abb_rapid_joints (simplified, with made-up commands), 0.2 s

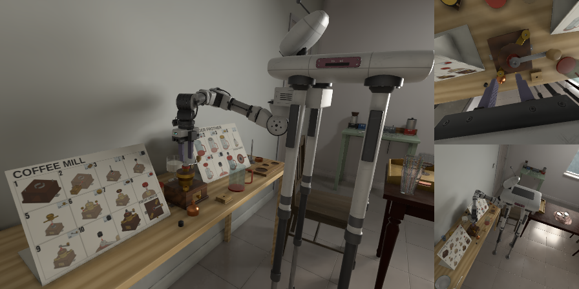R joints -8 108 -88 106 -72 87 114, 458 428 206, -1 0 -100, 0 -100 0, 38. Torso joints 644. Base. Camera -182 1087 490, 57 -78 -24, -80 -60 3
MoveAbsJ [-8.2,107.7,-87.7,105.6,-72.1,87.0,113.9], v10, fine, tool0;
g_MoveTo 38.1;
Set_torso [643.8];
Set_base [0.0,0.0,0.0];

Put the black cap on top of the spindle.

MoveAbsJ [-15.9,107.0,-90.4,102.1,-73.2,85.6,117.4], v300, fine, tool0;
g_MoveTo 35.1;
Set_base [0.0,0.2,0.0];
